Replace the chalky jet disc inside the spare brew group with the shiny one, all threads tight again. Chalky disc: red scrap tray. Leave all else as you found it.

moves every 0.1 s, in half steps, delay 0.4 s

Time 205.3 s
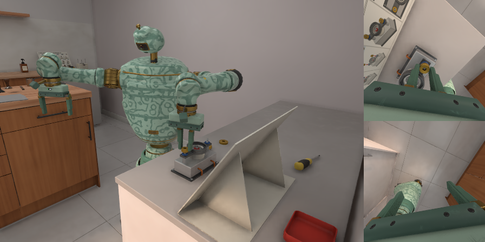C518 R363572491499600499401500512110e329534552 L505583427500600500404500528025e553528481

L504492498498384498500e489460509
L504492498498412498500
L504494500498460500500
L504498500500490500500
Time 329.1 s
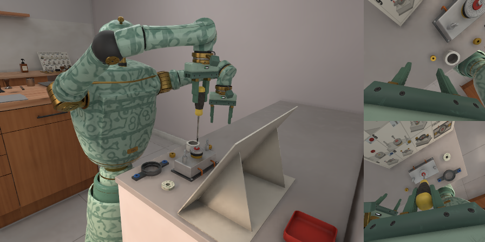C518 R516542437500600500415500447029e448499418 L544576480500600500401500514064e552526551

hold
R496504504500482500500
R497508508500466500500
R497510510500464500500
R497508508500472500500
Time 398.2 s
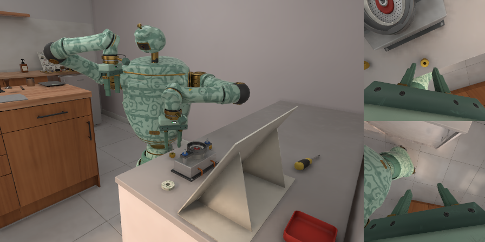C518 R427548491500600500473500404065e359507513 L494597460500600500402500481042e562542481

L500532500e502530502
L500528500
L500520500
hold
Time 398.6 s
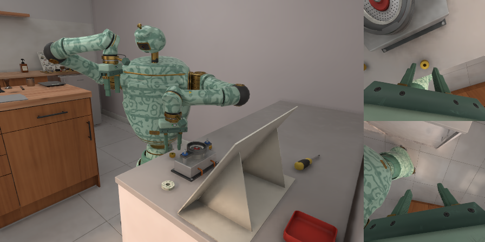C518 R427548491500600500473500404065e359507513 L494600460500600500402500481042e562544481

hold
hold
L500500500500500500460
L500500500500500500460
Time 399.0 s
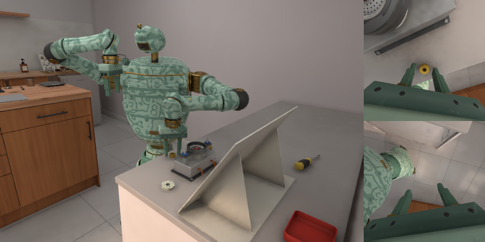C518 R427548491500600500473500404065e359507513 L494606460500600500402500481042e562549482

L500498502500500500463
hold
hold
hold
L500480500
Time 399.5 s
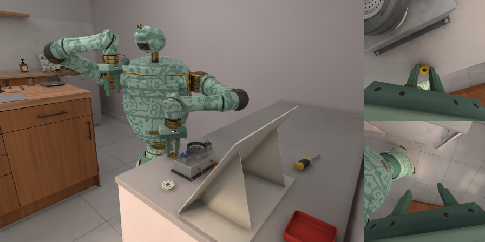C518 R427548491500600500473500404065e359507513 L494606460500600500402500481024e562549482

L500456500
L500430502
L500412502
L500402502
L500404500500500500500
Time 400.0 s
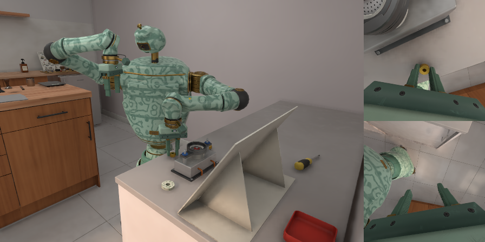C518 R427548491500600500473500404065e359507513 L494604460500600500402500481024e562548482

L504416485500492500500
L511432467500478500500
L520460444500464500500e494482501
L528478423500452500500e490492497
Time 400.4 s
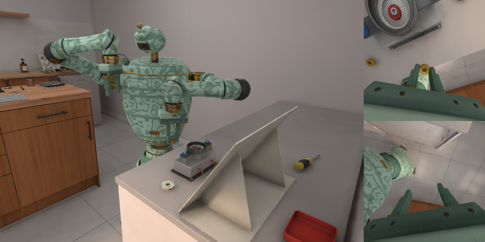C518 R427548491500600500473500404065e359507513 L494587460500600500402500481024e562537482

L531490410500444500500
L531494408498442500500
L528496419498448500500
L523496433498458500500
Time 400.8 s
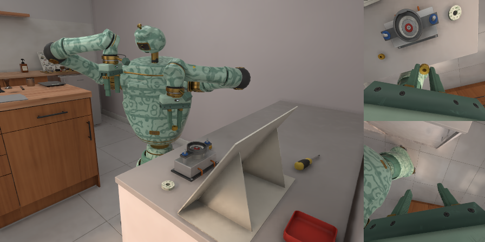C518 R427548492500600500473500404065e359507513 L496573453500600500406500466024e561527482

L517496452498468500500
L511498469498480500500
L506498485
hold
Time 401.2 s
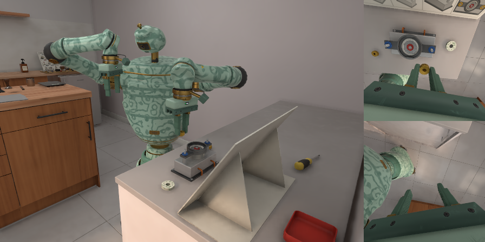C518 R427548491500600500473500404065e359507513 L502572435500600501426500432024e556526481

hold
hold
L500500500
hold
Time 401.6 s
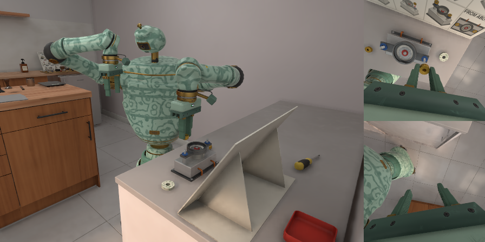C518 R427548491500600500473500404065e359507513 L505571427500600500438500421024e553525480

hold
hold
L500516502
L500534500
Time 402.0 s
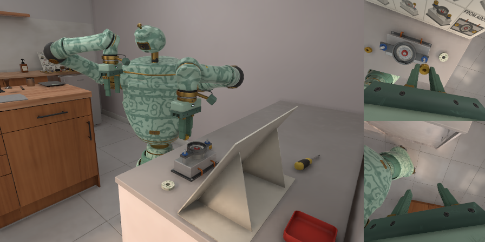C518 R427548491500600500473500404065e359507513 L505571427500600500438500421024e553525480

L502538500500498500500
L502530500
L502516502
L500504502
hold
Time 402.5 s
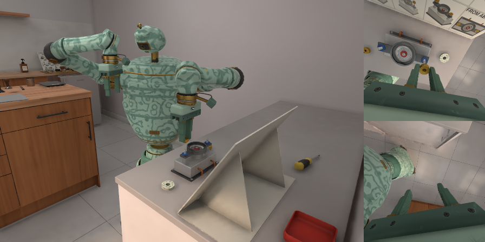C518 R427548491500600500473500404065e359507513 L505575427500600500438500422024e553527479

hold
L500502502
L500504502
L500508500
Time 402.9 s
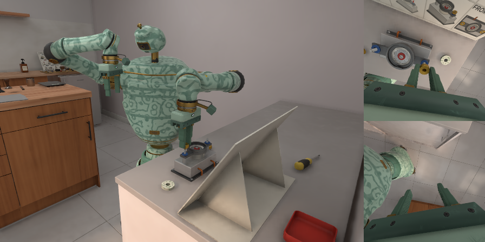C518 R427548491500600500473500404065e359507513 L505579427500600500439500421024e554530479

L500508500
L500508500
L500508502
L500510500
L500508500500500498500
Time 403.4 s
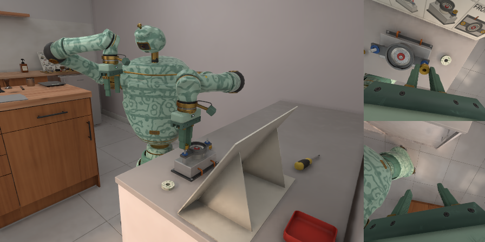C518 R427548491500600500473500404065e359507513 L505580427500600500439500421024e554530479

L500506500
hold
L500498500
hold
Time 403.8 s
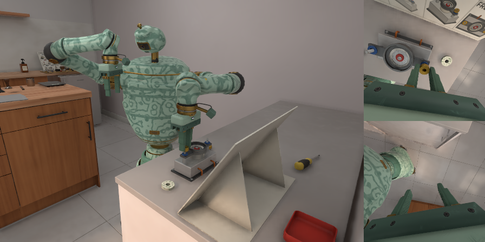C518 R427548491500600500473500404065e359507513 L505582427500600500439500421024e554532479

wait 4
L500500500498550500500
L500500500498598500500
L500500500500618500500
L500500500500622500500
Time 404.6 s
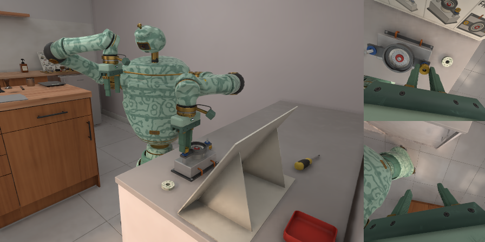C518 R427548491500600500473500404065e359507513 L505583427501600500439501421024e554532479

L500500500500622502500
L500500500500622502500
L500500500498622500500
L500500500498622502500
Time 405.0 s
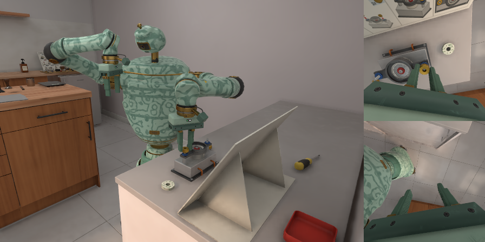C518 R427548491500600500473500404065e359507513 L505583427501600500403501476024e554536478

L500500500498620502500e492538497
L500500500500620500500
L500500500500620500500
L502502502498620502500
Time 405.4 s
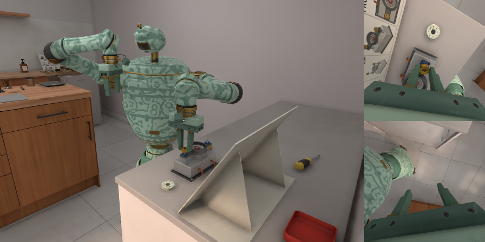C518 R427548491500600500473500404065e359507513 L505583427501600500421501561024e553541478

L502502502498620502500
L502502502500620500500e496510500
L500502500498618500500e500498500
L502502500498620500500e502498500
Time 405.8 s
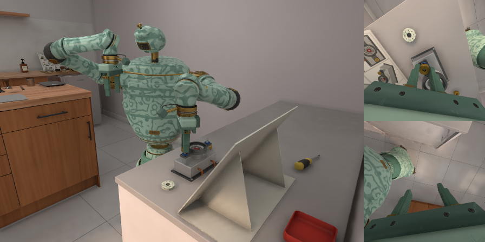C518 R427548491500600500473500404065e359507513 L505583426501600500498500600024e551548477

L502502502498620500500e502502500
L502502502498618500500e502504500
L502502502498620500500e500504500
L502502502498620502500e500504500
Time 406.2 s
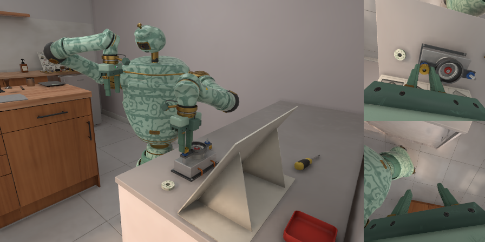C518 R427548492500600500473500404065e359507513 L505583426500600500577500564024e550551477

L502502502500620502500e500504500
L502502502500620502500e502502500
L500502502500622502500
L502502502500614502500
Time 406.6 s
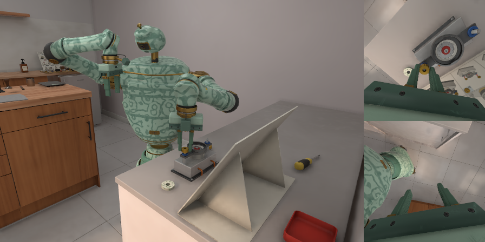C518 R427548491500600500473500404065e359507513 L505583426501600500598499481024e550551477

L502502502500572502500
hold
L502502502500504500500
hold
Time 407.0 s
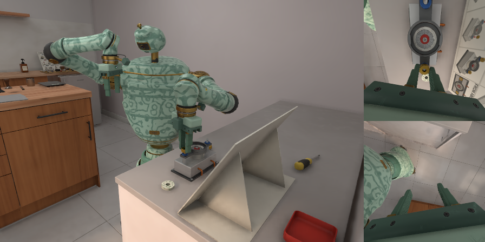C518 R427548491500600500473500404065e359507513 L505583426501600500548500412024e550552477

L502502502500498500510
L500502502
L498500500500492500500
L498498500502450500500
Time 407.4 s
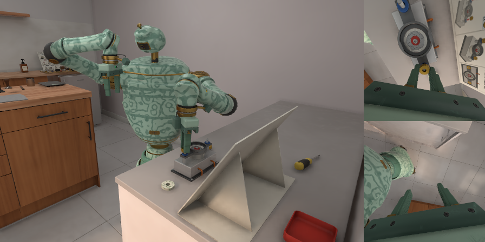C518 R427548491500600500473500404065e359507513 L505583426500600499528499404024e549554477

L498498500502404500500
L500498502500382498500
L500498502500380498500
L500496502500380500500
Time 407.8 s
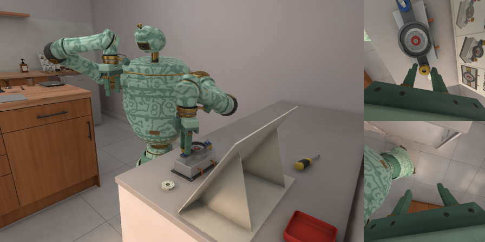C518 R427548491500600500473500404065e359507513 L505584426500600500534500406034e549555477

L500496500500378500500
L500498500500378500500
L500498500500378500500
L500498502500378500500
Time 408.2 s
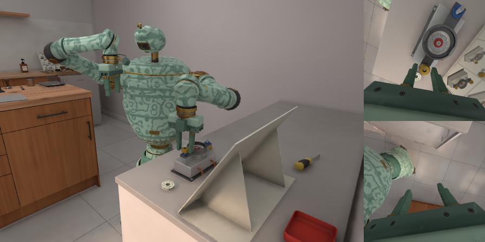C518 R427548491500600500473500404065e359507513 L505584426501600500593499464034e552548477

L500496502500378500500
L500498500500378500500
L500498500500380502500
L500498500500380502500
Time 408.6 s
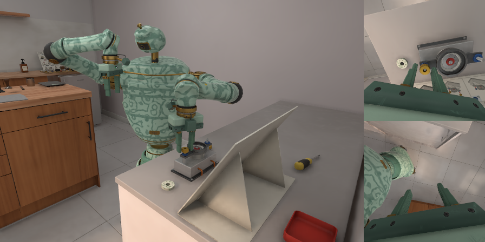C518 R427548491500600500473500404065e359507513 L505584426501600500586500550034e553541478

L502498502500380500500
L500498502502380500500
L500496502500378500500
L500496500500378500500
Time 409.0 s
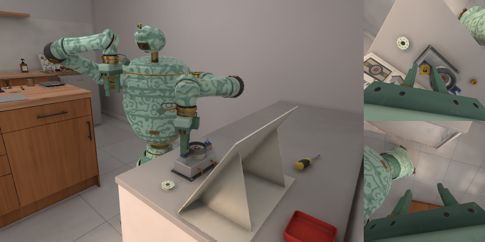C518 R427548491500600500473500404065e359507513 L505584426500600500515500599034e554535478

L500498500500380502500
L500498500500380502500
L500498502500378500500e490466505
L500498502500378500500
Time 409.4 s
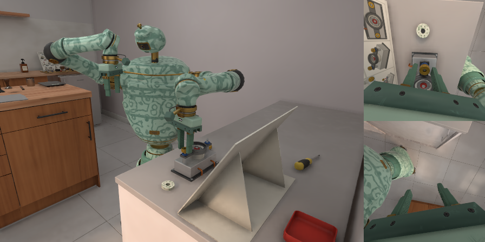C518 R427548491500600500473500404065e359507513 L505583426501600499432501573034e554529479

L500498500500378502500
L500498500500380502500
L500498502500378502500e492480503
L500498502500380502500e498492502
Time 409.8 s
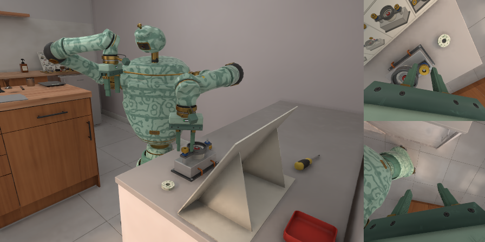C518 R427548491500600500473500404065e359507513 L505584426501600500400501492034e552523480

L500498502500388502500
L500498500500430500500
L500498502500472500466
hold
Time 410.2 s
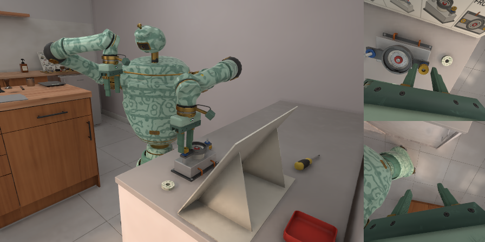C518 R427548491500600500473500404065e359507513 L505584427500600500444500417034e550517481

hold
hold
L500500498498510500500
L500500498498552498500
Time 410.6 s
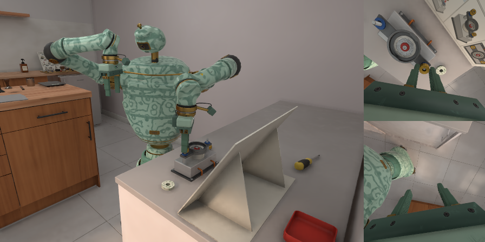C518 R427548492500600500473500404065e359507513 L505583427500600500484500401025e550515482

L500500498498596498500
L500500498498618500500
L502500498500622500500
L500500498500622500500
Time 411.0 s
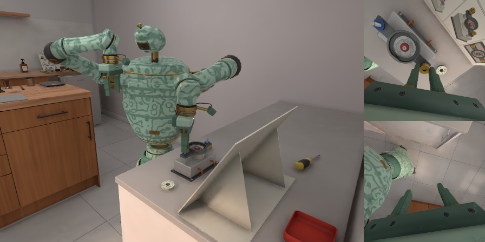C518 R427548492500600500473500404065e359507513 L505583427500600500477500403024e550515482

L500500498498624500500
L500500498498624500500
L500500498498624500500
L500500498498622500500
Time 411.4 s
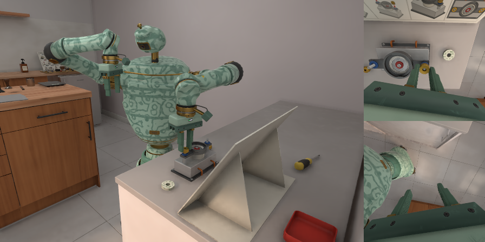C518 R427548492500600500473500404065e359507513 L505583427501600500412501452024e552521480

L500502498500622500500
L500502498500622500500
L498502498498624500500
L498502498498624502500
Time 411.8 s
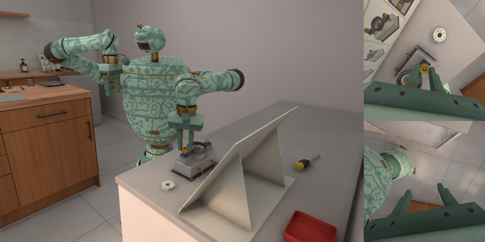C518 R427548492500600500473500404065e359507513 L505583427501600500408501539024e554528479

L498502498498622502500
L498502500498622500500
L498502500500622500500
L498502500500624502500
